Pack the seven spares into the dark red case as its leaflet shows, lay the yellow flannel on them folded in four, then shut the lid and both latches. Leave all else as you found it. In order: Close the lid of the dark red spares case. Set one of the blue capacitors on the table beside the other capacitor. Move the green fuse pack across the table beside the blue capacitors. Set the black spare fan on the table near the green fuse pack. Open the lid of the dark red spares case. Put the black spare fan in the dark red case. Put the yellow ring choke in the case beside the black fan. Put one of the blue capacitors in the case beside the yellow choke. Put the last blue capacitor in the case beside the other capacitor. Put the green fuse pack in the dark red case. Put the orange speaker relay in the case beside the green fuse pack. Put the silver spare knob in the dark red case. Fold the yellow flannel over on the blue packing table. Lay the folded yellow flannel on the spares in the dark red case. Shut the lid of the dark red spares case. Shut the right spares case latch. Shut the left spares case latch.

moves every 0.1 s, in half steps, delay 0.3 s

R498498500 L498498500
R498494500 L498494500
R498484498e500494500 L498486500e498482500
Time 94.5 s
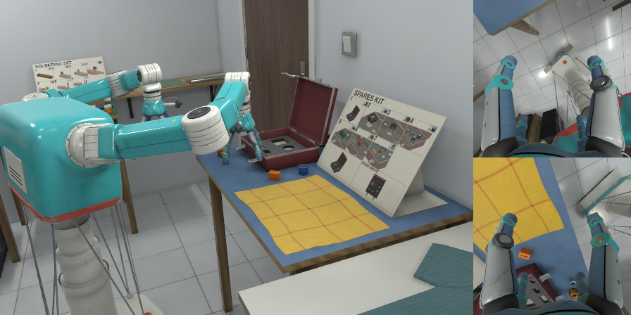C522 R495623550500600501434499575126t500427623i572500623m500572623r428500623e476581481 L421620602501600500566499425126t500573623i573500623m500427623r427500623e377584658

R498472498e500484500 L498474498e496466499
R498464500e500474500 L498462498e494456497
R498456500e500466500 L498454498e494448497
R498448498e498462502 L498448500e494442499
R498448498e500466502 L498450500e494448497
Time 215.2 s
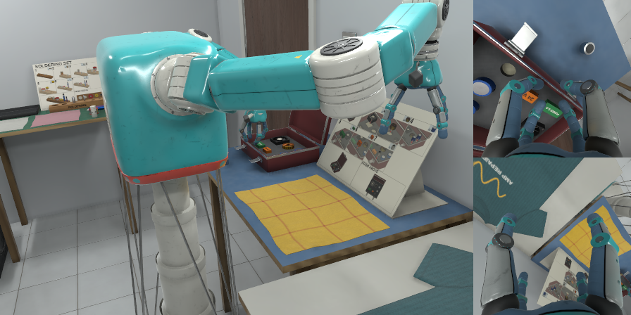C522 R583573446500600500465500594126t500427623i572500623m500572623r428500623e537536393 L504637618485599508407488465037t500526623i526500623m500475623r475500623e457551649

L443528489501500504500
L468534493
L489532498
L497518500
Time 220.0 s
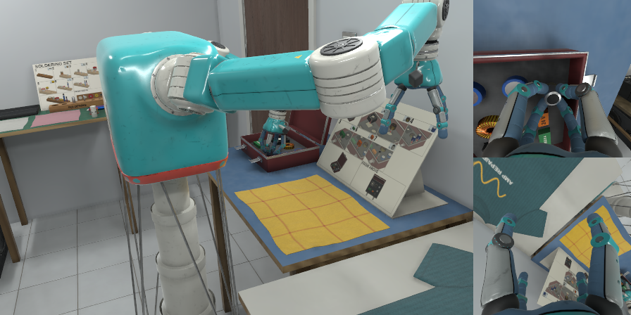C522 R583573446500600500465500594126t500427623i572500623m500572623r428500623e537536393 L522645604479597492460484410020t500517622i517500622m500483623r483500622e474562638

L493498500501500494500
L496504501
L497512500
L499514498
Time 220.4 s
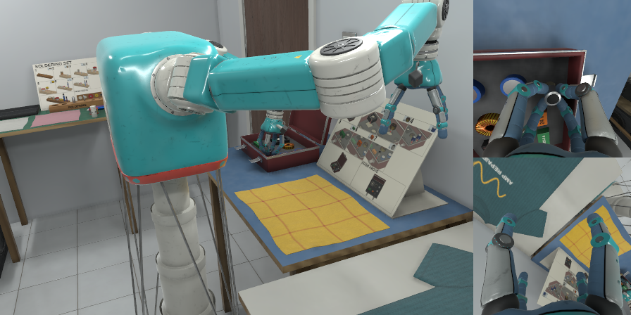C522 R583573446500600500465500594126t500427623i572500623m500572623r428500623e537536393 L521645604483598493459486410020t500517622i517500622m500483623r483500622e472561640

L500512500
L500506500
Li486501493r514501493
hold
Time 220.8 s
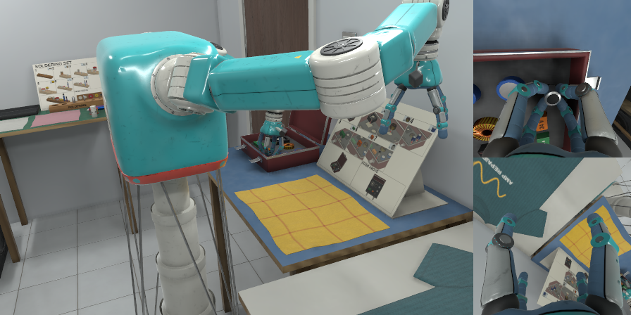C522 R583573446500600500465500594126t500427623i572500623m500572623r428500623e537536393 L521648604484598493459487410020t500517622i517500622m500483623r483500622e472562640

hold
Lt500495498i493500497m500508497r507500497
Lt500501500i499500500m500501500r501500500
Lt500501500i501500500m500499500r499500500
Lt500502500i502500500m500498500r498500500
hold
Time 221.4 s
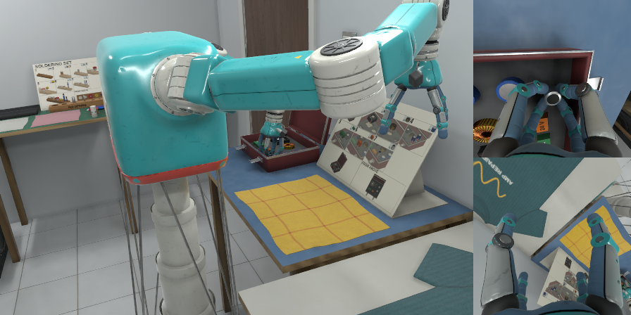C522 R583573446500600500465500594126t500427623i572500623m500572623r428500623e537536393 L521648605484599493459487410020t500517622i517500622m500483622r483500622e472563639

hold
L497494500
L497484500m500498501
L499470498i501500500m500499500
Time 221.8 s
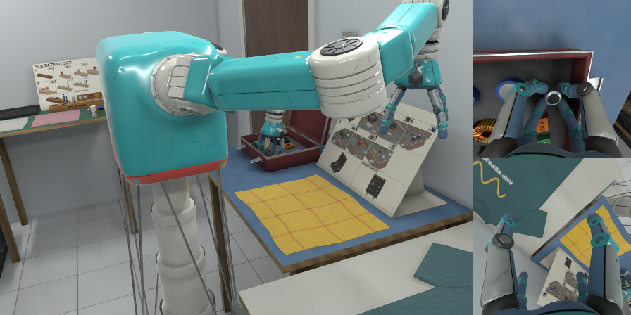C522 R583573446500600500465500594126t500427623i572500623m500572623r428500623e537536393 L521648604484599493459487410024t500519623i518500622m500482622r481500623e472563639

L499460498
L499448498m500499500r499500500
L498434494t500501500
L497430482i501500501m500499501
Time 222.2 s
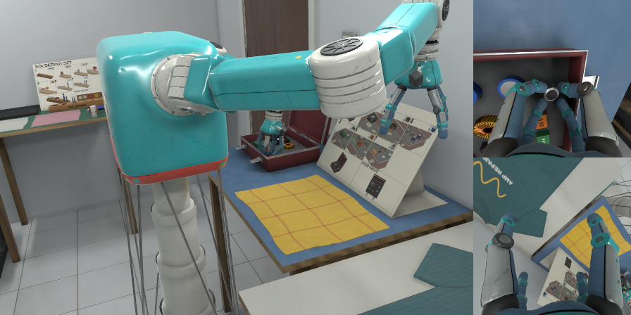C522 R583573446500600500465500594126t500427623i572500623m500572623r428500623e537536393 L521646604484598493459487410026t500520623i519500622m500481623r481500623e471561640

L494442465m500499501
L493462456r499500500
L493482453i501500500
L497494465
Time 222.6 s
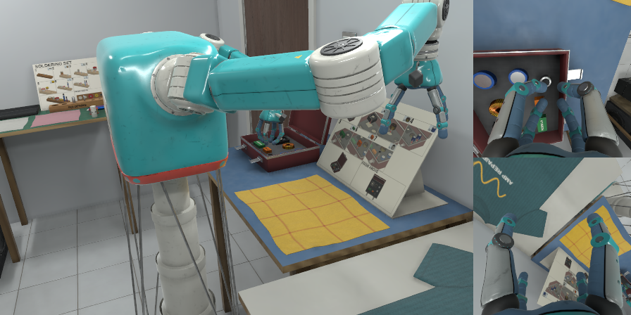C522 R583573446500600500465500594126t500427623i572500623m500572623r428500623e537536393 L520633603484599493459487410027t500520623i520500622m500480623r480500623e470554642

L498498484
hold
L497498500
hold
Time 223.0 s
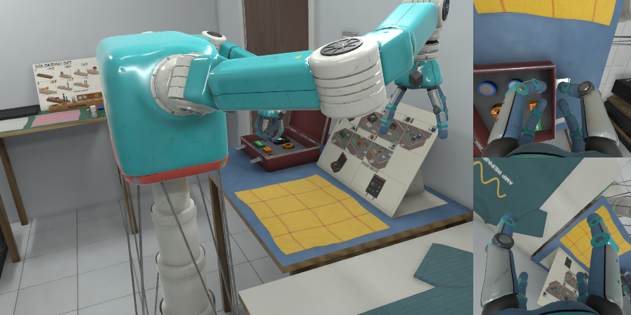C522 R583573446500600500465500594126t500427623i572500623m500572623r428500623e537536393 L519628594484599493459487410028t500521623i521500623m500479623r479500623e473553640

E491501
E468501
E440500
E420500
E421500
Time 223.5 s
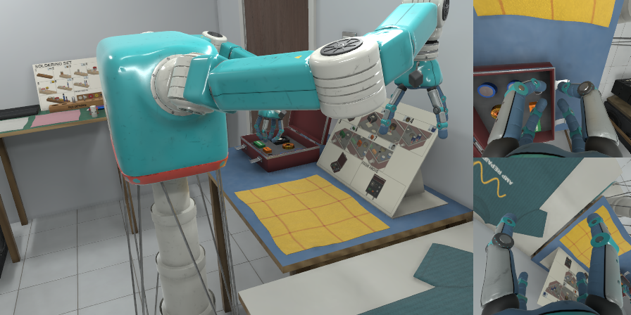C522 R583573446500600500465500594126t500427623i572500623m500572623r428500623e537536393 L519628593484598493459487410028t500521623i521500623m500479623r479500623e473553640

E443500
hold
hold
hold
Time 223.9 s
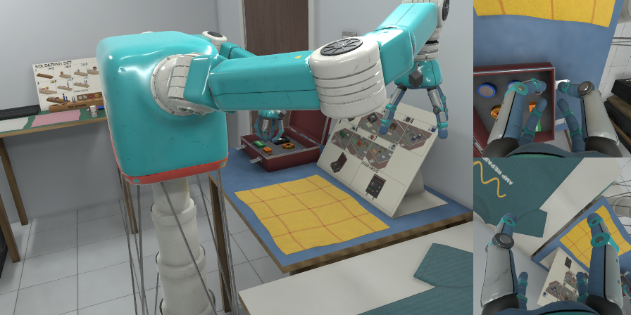C522 R583573446500600500465500594126t500427623i572500623m500572623r428500623e537536393 L519628593484598493459487410028t500521623i521500623m500479623r479500623e473553640

hold
hold
hold
hold
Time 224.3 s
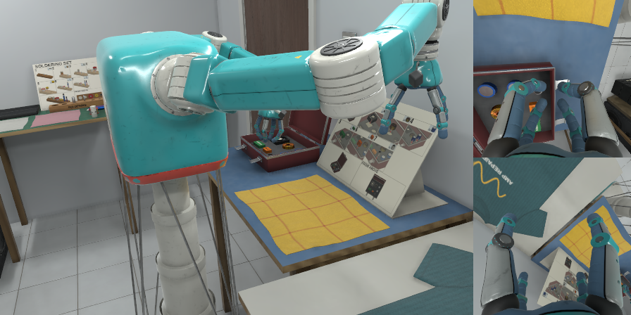C522 R583573446500600500465500594126t500427623i572500623m500572623r428500623e537536393 L519628593484598493459487410028t500521623i521500623m500479623r479500623e473553640

Ri503500499r497500499
Ri510500495r490500495
Ri512500494r488500494
Ri518500489r482500489
Ri514500490r486500490
hold
Ri504500496r496500496
Ri505500496r495500496
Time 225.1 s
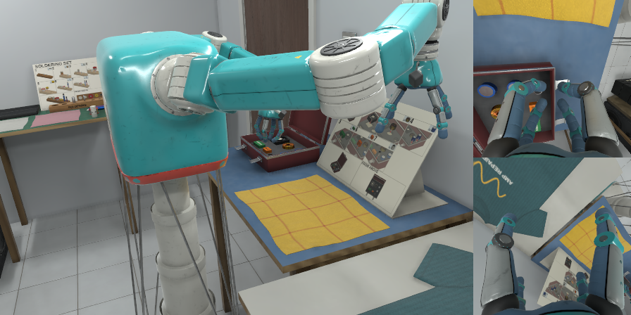C522 R583573446500600500465500594126t500427623i585500617m500572623r415500617e537536393 L519628593484598493459487410028t500521623i521500623m500479623r479500623e473553640

Lt500501501
Lt500506502i508500503m500495501r492500503
Lt500521505i524500505m500479504r473500505
Lt500535504i555500497m500462503r450500500
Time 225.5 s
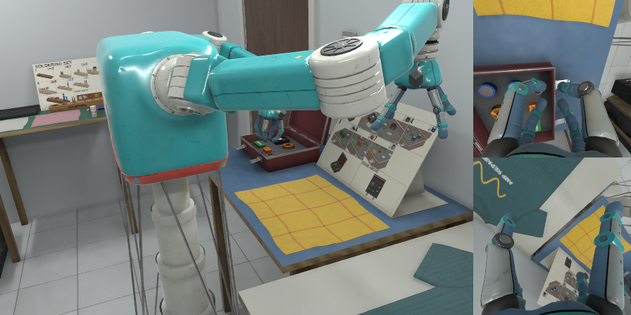C522 R583573446500600500465500594126t500427623i593500612m500572623r407500612e537536393 L519628593484598493459487410028t500521623i521500623m500479623r479500623e473553640

Lt500541499i559500489m500456499r439500487
Lt500530496i549500482m500466496r452500482
Lt500518495r472500485
Li512500491r486500490
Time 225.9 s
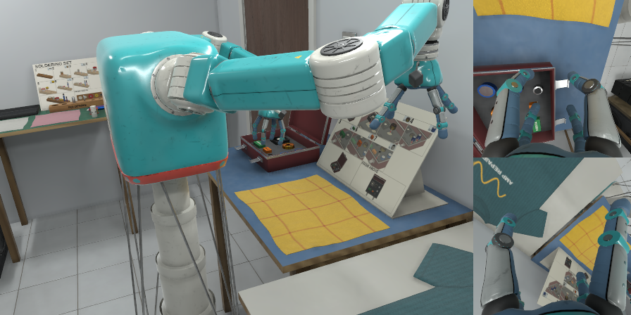C522 R583573446500600500465500594126t500427623i596500609m500572623r404500609e537536393 L519628593484598493459487410081t500548628i557500627m500453628r444500628e473553640

hold
R497498501t500503500m500498500 Lt500498500i503500497m500502499
R494504510500492500500t500511500m500489500 L498498492500498500500t500487500i502500498m500511499
R492512525500480500500t500512500m500488500 L498498480502496501500m500511499
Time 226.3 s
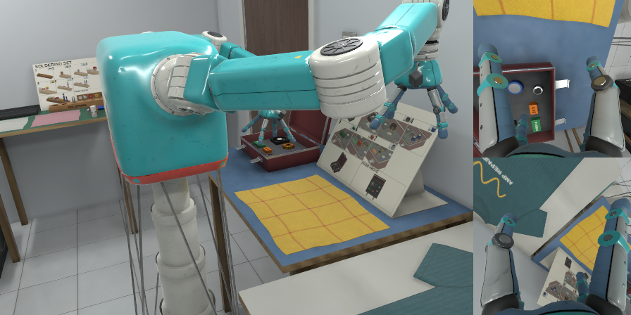C522 R583573446500600500465500594126t500427623i596500609m500572623r404500609e537536393 L519628593484598493459487410126t500572623i594500611m500428624r405500610e473553640

R487524541500464500500t500510499m500489499 L497498470503494499500t500490499m500510499
R483534555500450500500t500507499m500490499 L496500467503492499500t500494500m500511500
R478538566500440500500t500506500m500489500 L496500460503490499500t500495500m500512500
R478540571500434500500t500505500m500488500 L497500451504488498500t500495500m500512500
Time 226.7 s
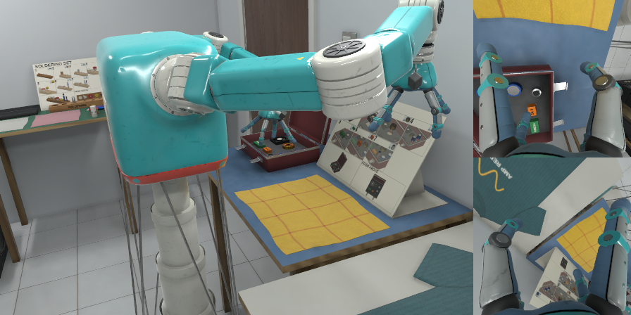C522 R582575450500600500456500590109t500439623i596500609m500561624r404500609e538537394 L519628591484598493461488409109t500560623i594500611m500438623r404500609e474554640

R478540571500430500500t500506500m500488500 L497502444504486498500t500494500m500512500
R478540566500428500500t500507500m500488500 L496502441504484498500t500493500m500512500
R479538565500426500500t500508500m500488500 L494502440504482498500t500492500m500512500
R479536565500426500500t500508500m500488500 L494502438504480498500t500492500m500512500
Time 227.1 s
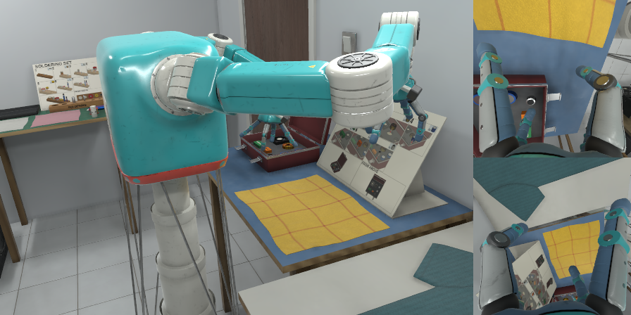C522 R578584464500600500420500560089t500446623i596500609m500548623r404500609e544543401 L519629581486599495468490406089t500554623i594500611m500452623r404500609e479555636

R480534563501428498500t500508500m500488500 L495502439504480498500t500492500m500512500
R480536560500428500500t500510500m500495500 L495502439504480498500t500491500m500505500
R480536560500428500500t500512500m500495500 L495502439505480496500t500488500m500505500
R481534559500428500500t500512500m500496500 L495502439505480496500t500488500m500504500
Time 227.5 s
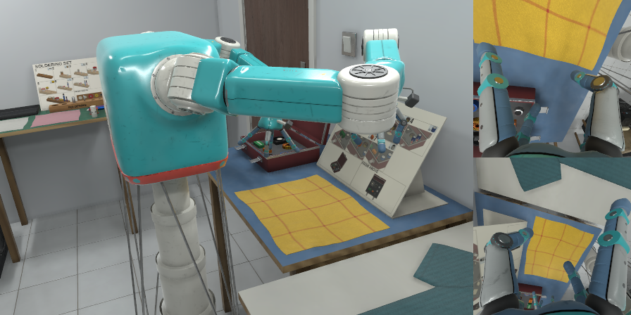C522 R574593479500600500400500508066t500456623i596500609m500535623r404500609e549549410 L518630568488599495482493402066t500544623i594500611m500465623r404500609e485558630

R481534559500426500500t500502500m500496499 L495502439502478497500t500498499m500504499
R481534559500428500500t500509497i499500501m500483494r501500501 L495502439502478497500t500496498i501500499m500510497r501500500
R481536561500428500500t500504500i501500499m500499500r499500499 L497502440504480498500t500498500i502500498m500501500r499500499
R481536561500426500500t500509498i499500500m500491497r501500500 L497502440504480498500t500494499m500505499r500500499
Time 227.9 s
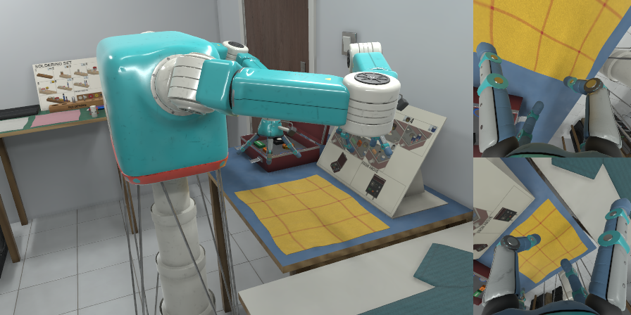C522 R570601492500600500411500455046t500469623i596500609m500528623r404500609e553555421 L517631554491600497497496400046t500531623i594500611m500472623r404500609e492561621

R480536560500426500500t500498502i501500499m500507503r499500499 L495502439503480495500t500491498i499500500m500509497r501500501
R480538560500428500500t500499501i502500498r498500498 L495502439503480495500t500500501i503500497m500498501r498500498
R481546559500428500500 L495502439502478497500t500501502i502500498m500494502
R482552557500426500500 L495502439502480497500i502500498
